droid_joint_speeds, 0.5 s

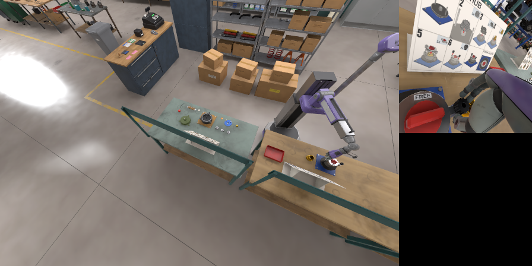R joints -12 88 143 -35 -79 78, 726 37 141, 0 1 -100, 46 -89 -1, 31, tips 15 24 122, 24 71 123, 6 70 123, -9 32 78, -18 32 70. Torso joints 711. Base. Camera 1362 -1116 1626, -45 -16 -88, -17 98 -9

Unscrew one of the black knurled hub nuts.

[0.04, 0.01, 0.199, 0.26, -1.04, 1.52, 0.75, -0.001, 0.010, 0.002, 0.000, -0.005, 0.000, 0.000, -0.008, 0.000, 0.000, 0.000, 0.000, 0.000, 0.000, 0.000, 0.000, 0.000, 0.000, 0.000]
